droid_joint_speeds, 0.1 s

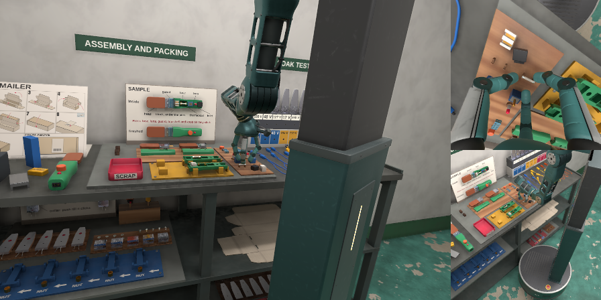R joints 32 5 87 -40 -88 -95, 324 -235 52, 0 0 -100, 45 90 0, 32, tips 0 -24 152, 21 12 153, -21 12 153. Torso joints 814. Base. Camera -313 537 357, 67 -70 -27, -70 -71 8

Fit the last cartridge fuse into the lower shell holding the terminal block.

[0.01, 0.02, -0.22, -0.01, 0.15, 0.12, 0.78, 0.000, 0.000, 0.000, 0.000, 0.000, 0.000, 0.000, 0.000, 0.000, 0.000, 0.000, 0.000, 0.00]
